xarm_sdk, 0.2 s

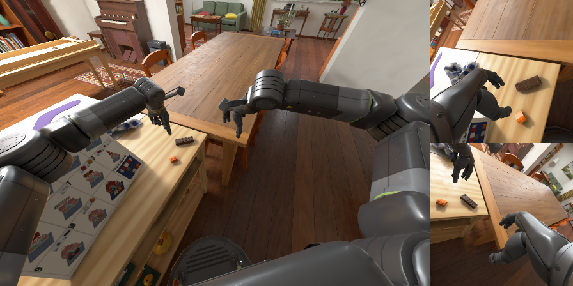R 470 -181 223, 0 0 -100, 99 17 0, 76, tips 15 2 125, 24 93 126, 6 92 125, -10 40 66, -22 39 60. L 607 72 137, -23 -9 -97, -94 -23 24, 54, tips 15 -12 124, 23 -81 125, 7 -81 125, -10 -40 66, -21 -39 59. Base. Head -13 46. Camera 96 -20 588, 64 -16 -75, -23 -97 1
right.set_servo_cartesian([470.2, -181.0, 222.6, -179.9, 0.0, 99.8])
right.set_gripper_position(670)
right.move_thumb(15.4, 1.7, 124.6)
right.move_index(23.8, 92.5, 125.6)
right.move_middle(6.0, 92.2, 125.3)
right.move_ring(-10.0, 40.0, 66.2)
right.move_little(-21.5, 39.2, 59.6)
left.set_servo_cartesian([607.3, 71.8, 136.7, 166.1, -2.0, -76.0])
left.set_gripper_position(477)
left.move_thumb(14.7, -12.5, 124.1)
left.move_index(23.4, -81.1, 125.3)
left.move_middle(6.5, -81.5, 125.3)
left.move_ring(-9.8, -40.4, 65.9)
left.move_little(-21.4, -39.2, 59.5)
base.move(0.0, 0.0, 0.0)
head.move(-13.4, 46.0)

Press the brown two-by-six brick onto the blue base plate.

right.set_servo_cartesian([470.2, -181.0, 222.8, -179.9, 0.0, 99.8])
right.set_gripper_position(669)
right.move_index(23.0, 92.5, 125.4)
right.move_middle(6.0, 92.1, 125.3)
right.move_ring(-10.1, 40.2, 66.9)
right.move_little(-21.4, 39.2, 60.1)
left.set_servo_cartesian([622.6, 40.8, 108.4, 173.6, -1.2, -82.2])
left.set_gripper_position(480)
left.move_thumb(14.8, -12.2, 124.1)
left.move_index(23.3, -81.5, 125.1)
left.move_middle(6.5, -81.6, 125.3)
left.move_ring(-9.9, -40.6, 65.8)
left.move_little(-21.1, -39.6, 59.0)
